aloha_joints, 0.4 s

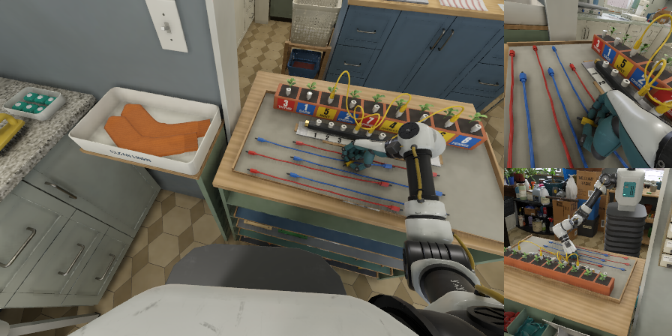R joints 21 30 82 65 -84 -21, 485 -307 11, -24 34 -91, 87 49 -5, 2, tips 18 35 105, 19 61 106, 6 43 73, -10 40 65, -21 39 59. Torso joints 384. Base. Head 3 57. Camera 70 0 631, 53 3 -85, 6 -100 0
[0.375, 0.526, 1.440, 1.129, -1.469, -0.375, 0.02, 0.018, 0.035, 0.105, 0.019, 0.061, 0.106, 0.006, 0.043, 0.073, -0.010, 0.040, 0.065, -0.021, 0.039, 0.059, 0.384, 0.000, 0.000, 0.000, 0.057, 0.994]

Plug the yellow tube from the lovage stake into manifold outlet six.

[0.373, 0.527, 1.442, 1.130, -1.471, -0.372, 0.00, 0.019, 0.047, 0.099, 0.020, 0.049, 0.101, 0.006, 0.043, 0.071, -0.010, 0.040, 0.063, -0.021, 0.039, 0.056, 0.384, 0.000, 0.000, 0.000, 0.057, 0.994]
